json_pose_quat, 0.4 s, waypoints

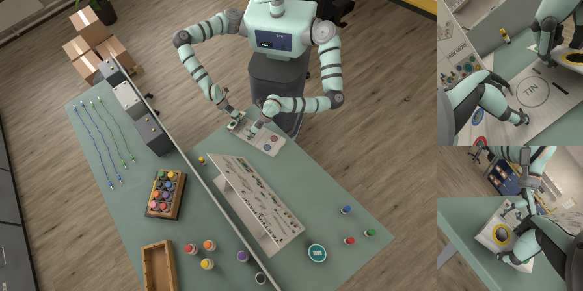R 519 -59 30, 4 17 -98, 34 93 17, 17, tips 12 14 104, 14 50 102, 5 37 53. L 556 40 13, -6 -20 -98, -96 29 -1, 46, tips 14 1 104, 12 -79 105, 5 -36 62. Base. Camera 1099 309 1092, -34 -34 -88, -40 90 -19
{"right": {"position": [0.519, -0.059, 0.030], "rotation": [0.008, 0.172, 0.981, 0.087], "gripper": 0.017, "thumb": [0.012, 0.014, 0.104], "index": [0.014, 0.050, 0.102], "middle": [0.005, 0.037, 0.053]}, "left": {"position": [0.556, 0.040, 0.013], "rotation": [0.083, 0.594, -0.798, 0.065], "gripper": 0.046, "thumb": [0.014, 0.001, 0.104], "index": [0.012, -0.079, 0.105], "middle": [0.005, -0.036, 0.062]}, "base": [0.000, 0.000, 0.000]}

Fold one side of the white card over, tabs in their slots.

{"right": {"position": [0.522, -0.058, 0.033], "rotation": [0.010, 0.171, 0.977, 0.129], "gripper": 0.029, "thumb": [0.012, 0.009, 0.104], "index": [0.012, 0.066, 0.105], "middle": [0.005, 0.037, 0.054]}, "left": {"position": [0.555, 0.039, 0.006], "rotation": [0.086, 0.595, -0.797, 0.062], "gripper": 0.044, "thumb": [0.016, -0.001, 0.104], "index": [0.013, -0.080, 0.105], "middle": [0.005, -0.036, 0.063]}}
